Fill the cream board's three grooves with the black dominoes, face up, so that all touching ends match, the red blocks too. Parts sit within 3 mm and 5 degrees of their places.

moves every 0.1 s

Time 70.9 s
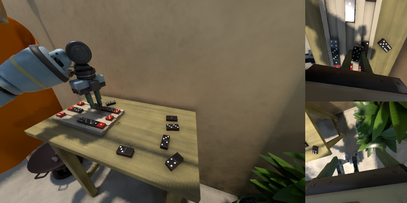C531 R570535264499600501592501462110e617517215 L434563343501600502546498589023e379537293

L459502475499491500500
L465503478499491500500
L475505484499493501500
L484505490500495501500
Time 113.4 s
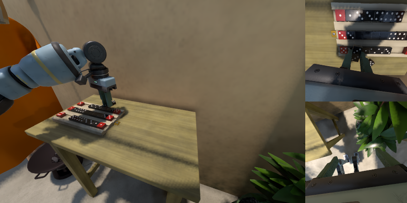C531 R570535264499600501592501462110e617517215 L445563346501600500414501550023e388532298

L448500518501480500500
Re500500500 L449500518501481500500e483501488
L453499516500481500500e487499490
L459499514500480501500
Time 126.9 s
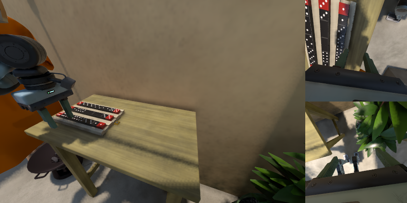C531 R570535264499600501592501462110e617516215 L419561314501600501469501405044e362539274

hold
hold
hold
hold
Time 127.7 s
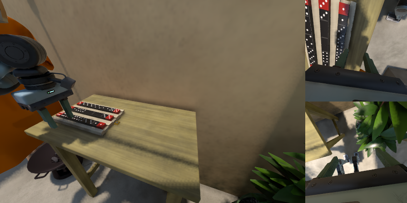C531 R570535264499600501592501462110e617516215 L419561314501600501469501405044e362539274

done
